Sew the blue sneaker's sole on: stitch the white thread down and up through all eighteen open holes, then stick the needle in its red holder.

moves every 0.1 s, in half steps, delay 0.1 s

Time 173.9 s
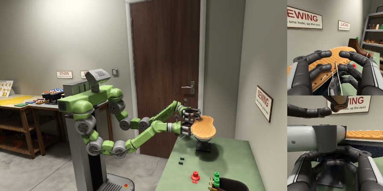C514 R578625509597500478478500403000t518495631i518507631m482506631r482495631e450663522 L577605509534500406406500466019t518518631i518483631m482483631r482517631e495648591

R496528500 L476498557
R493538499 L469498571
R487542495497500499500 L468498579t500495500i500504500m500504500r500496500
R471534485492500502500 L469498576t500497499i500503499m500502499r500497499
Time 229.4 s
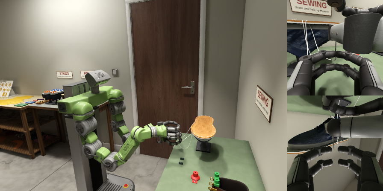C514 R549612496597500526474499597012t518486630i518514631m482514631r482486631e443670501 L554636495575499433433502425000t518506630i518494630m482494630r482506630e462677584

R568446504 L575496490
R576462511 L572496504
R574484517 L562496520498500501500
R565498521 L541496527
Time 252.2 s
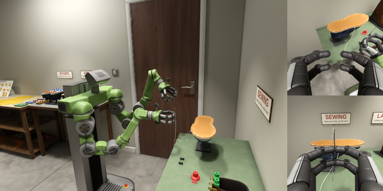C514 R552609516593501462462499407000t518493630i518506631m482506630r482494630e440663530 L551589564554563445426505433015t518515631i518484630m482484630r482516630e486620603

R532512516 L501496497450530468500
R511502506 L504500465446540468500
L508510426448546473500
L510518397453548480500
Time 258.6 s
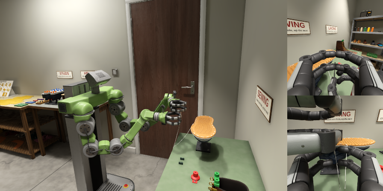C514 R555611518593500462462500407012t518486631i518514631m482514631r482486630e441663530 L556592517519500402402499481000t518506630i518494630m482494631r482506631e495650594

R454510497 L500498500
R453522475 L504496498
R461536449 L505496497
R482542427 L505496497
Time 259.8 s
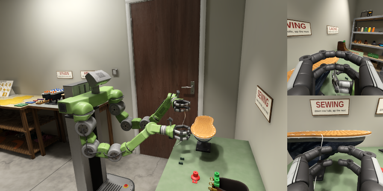C514 R568625493593500462462499407012t518486631i518514631m482514631r482486630e445665519 L563591511518500402402500482000t518506630i518494630m482494631r482506631e499644590

R518496520 L533498437
R508498514 L525500444
L514502458
L505502473
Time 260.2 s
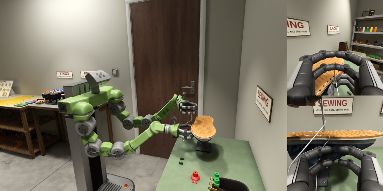C514 R572625496593500462462500407012t518486631i518514631m482514631r482486630e448664521 L570592498518500402402500482000t518506630i518494630m482494631r482506631e502639583

L501502484
hold
hold
hold
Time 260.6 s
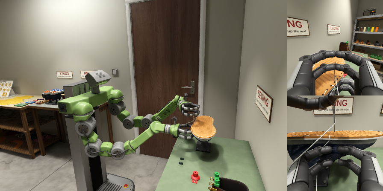C514 R572625496593500462462500407012t518486631i518514631m482514631r482486630e448664521 L571592495519500402402500481000t518506630i518494630m482494631r482506631e502638582

hold
hold
hold
hold
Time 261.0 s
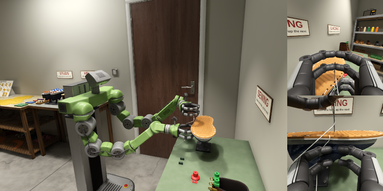C514 R572625496593500462462499407012t518486631i518514631m482514631r482486630e448664520 L571592495519500402402500481000t518506630i518494630m482494631r482506631e502638582

hold
hold
hold
hold
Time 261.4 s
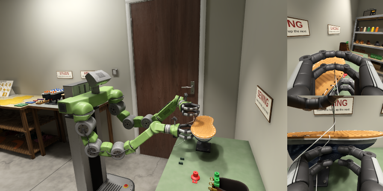C514 R572625496593500462462499407012t518486631i518514631m482514631r482486630e448664521 L571592496519500402402500481000t518506630i518494630m482494631r482506631e502638582

hold
hold
hold
hold
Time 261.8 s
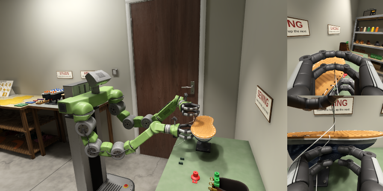C514 R572625496593500462462499407012t518486631i518514631m482514631r482486630e448664521 L571592496519500402402500481000t518506630i518494630m482494631r482506631e502638582

hold
L497502499
L497506499
L496512500
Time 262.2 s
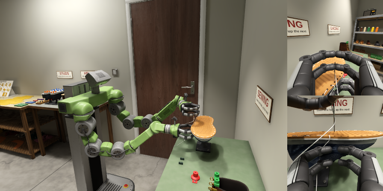C514 R572625496593500462462499407012t518486631i518514631m482514631r482486630e448664521 L571593495519500402402500481000t518506630i518494630m482494631r482506631e502639582

L496516502
L498526501
L498534501
L497538499
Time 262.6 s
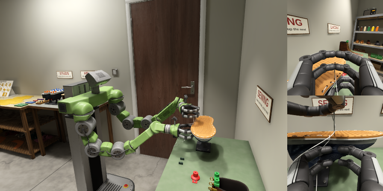C514 R572625496593500462462499407012t518486631i518514631m482514631r482486630e448664521 L571598496519500402402500481000t518506630i518494630m482494631r482506631e501643583

L497536499
L497526499
R496498502 L498516501
L498506501
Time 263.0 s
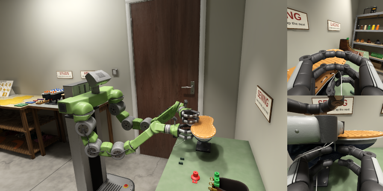C514 R572625496593500462462499407012t518486631i518514631m482514631r482486630e448664521 L571604495519500402402500481000t518506630i518494630m482494631r482506631e499647583

hold
hold
hold
hold
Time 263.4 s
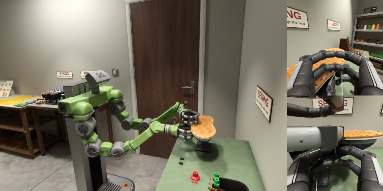C514 R572625496593500462462499407012t518486631i518514631m482514631r482486630e447664521 L571605495519500402402500481000t518506630i518494630m482494631r482506631e499647584

hold
hold
hold
hold
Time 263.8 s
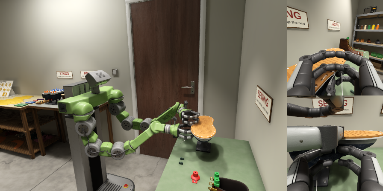C514 R572625496593500462462499407012t518486631i518514631m482514631r482486630e447664521 L571605495519500402402500481000t518506630i518494630m482494631r482506631e499647584

hold
hold
hold
hold
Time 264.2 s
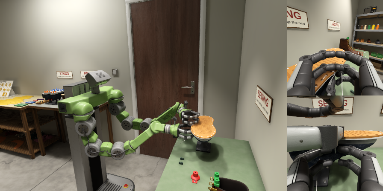C514 R572625496593500462462499407012t518486631i518514631m482514631r482486630e447664521 L571605495519500402402500481000t518506630i518494630m482494631r482506631e499647584

hold
hold
hold
Rt500503500i500498500m500498500r500502500
Rt500506500i500495500m500495500r500505500
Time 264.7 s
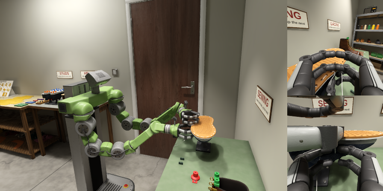C514 R572625496593500462462499407009t518488631i518513631m482513631r482487630e447664521 L571605495519500402402500481000t518506630i518494630m482494631r482506631e499647584

hold
Rt500504500i500495500m500495500r500505500
Rt500504500i500495500m500495500r500505500
Rt500504500i500495500m500495500r500505500
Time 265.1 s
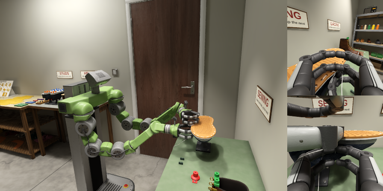C514 R572625496593500462462499407000t518494631i518507631m482507631r482493631e447664521 L571605495519500402402500481000t518506630i518494630m482494631r482506631e499647584

Rt500499500i500499500m500495500r500505500
Ri500501499m500494499r500506499
Rm500494499r500506499
Rt500503498i500496498m500495496r500504496
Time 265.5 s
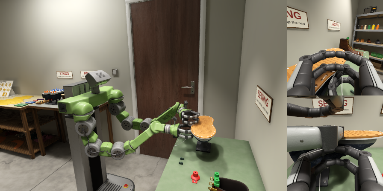C514 R572625496593500462462499407000t518492631i518507630m482506633r482494633e447664521 L571605495519500402402500481000t518506630i518494630m482494631r482506631e499647584

Rt500505497i500493497m500493494r500506494
Rr500506495
R496498500t500504498m500494496
hold
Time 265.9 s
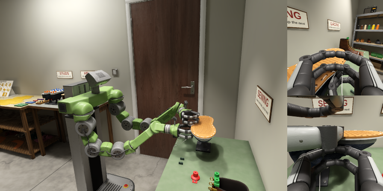C514 R572625496593500462462500407000t518494630i518506631m482505631r482494631e447664521 L571605495519500402402500481000t518506630i518494630m482494631r482506631e499647584

R495498503
Lt500499499i500503498m500503498r500497498
Lt500504499i500497499m500497499r500503499
Lt500507500i500492500m500493500r500507500
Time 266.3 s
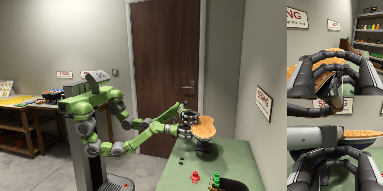C514 R571625496593500462462500407000t518494630i518506631m482505631r482494631e447665521 L571605496519500402402500481000t518507630i518494630m482493630r482507630e499647584

Lt500507500m500492500r500508500
hold
Lr500502500
Lm500499500
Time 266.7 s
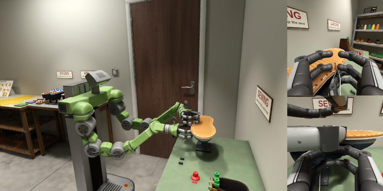C514 R571625496593500462462500407000t518494630i518506631m482505631r482494631e447665521 L571605495519500402402500481011t518514630i518487630m482486630r482514630e499647584

R497500499 Lt500502500i500498500m500498500r500502500
L494500507t500505500i500495500m500495500r500505500
R497504499 L493500519i500495500
R498514501 L489498538
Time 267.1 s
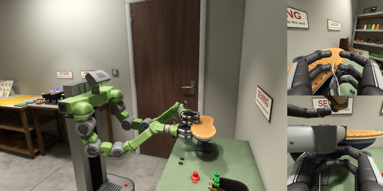C514 R571625496593500462462500407000t518494630i518506631m482505631r482494631e447665521 L570605497519500402402500481020t518518630i518483630m482482630r482518630e499648585

R498528501 L482496557
R493538499 L472498574
R487544495 L469498585t500496500i500502500m500502500r500498500
R468536484492498502500 L469498580t500495500i500505500m500505500r500495500
